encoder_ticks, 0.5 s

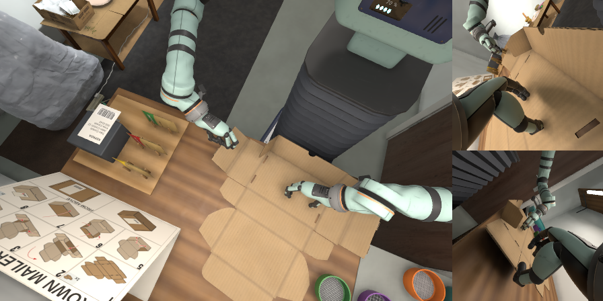R joints 31 60 -39 93 133 -61 -74, 454 -214 67, 23 31 -92, -6 95 30, 20, tips 14 17 91, 14 62 92, 5 37 62. L joints 47 41 -61 98 75 -51 -17, 449 48 14, 23 0 -97, -9 100 -2, 51, tips 10 -7 104, 16 -71 105, 4 -71 105. Torso joints 262. Base. Camera 633 -72 662, -27 -20 -94, -56 83 -2
2403,2730,1610,3108,3565,1359,1205,20,14,17,91,14,62,92,5,37,62,2587,2510,1349,3168,2899,1464,1858,51,10,-7,104,16,-71,105,4,-71,105,262,0,0,2048

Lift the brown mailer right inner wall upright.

2396,2658,1607,3044,3593,1323,1150,19,14,18,90,14,61,91,5,37,61,2583,2500,1340,3144,2893,1466,1847,50,13,-9,104,18,-71,105,4,-70,105,261,0,0,2048
